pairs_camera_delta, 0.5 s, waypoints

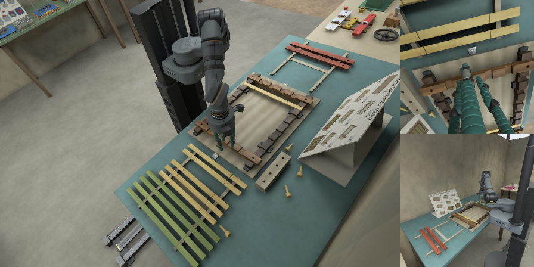R 106 43 974, 19 58 79, -95 -10 30, 42. Base. Camera 869, -18 -60 -78

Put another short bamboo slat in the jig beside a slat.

position x=-31 y=+54 z=+0 rotation rx=-0.4 ry=+0.1 rz=+0.1 | base forward=+0 left=+0 turn_left=+0.0
